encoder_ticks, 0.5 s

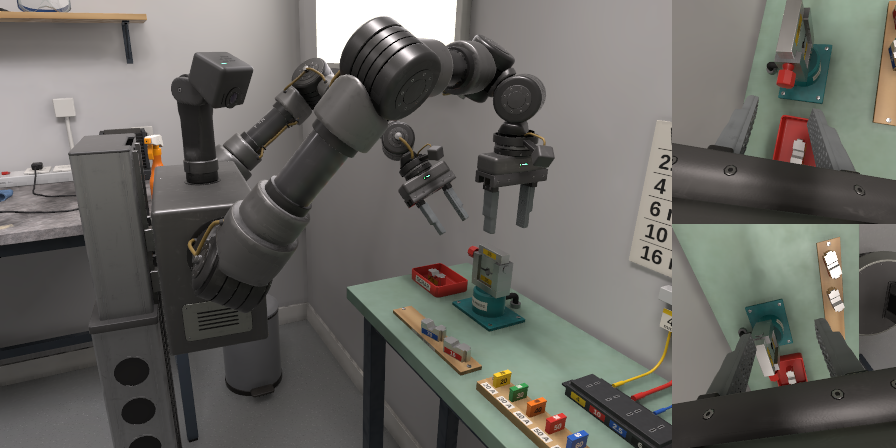R joints 149 19 -143 83 -75 57 40, 531 -302 1082, 0 0 -100, -100 -8 0, 60. L joints 132 6 -112 99 -34 8 105, 546 -105 1018, 37 -55 -75, -92 -8 -39, 50. Torso joints 555. Base. Camera 7 -975 1363, 29 90 -33, 95 -31 -1
3745,2264,420,2992,1197,2692,2502,60,3545,2111,771,3177,1663,2141,3240,50,555,0,0,2048

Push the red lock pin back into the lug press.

3745,2265,420,2993,1197,2691,2502,60,3578,2152,786,3210,1646,2169,3238,50,555,0,0,2048
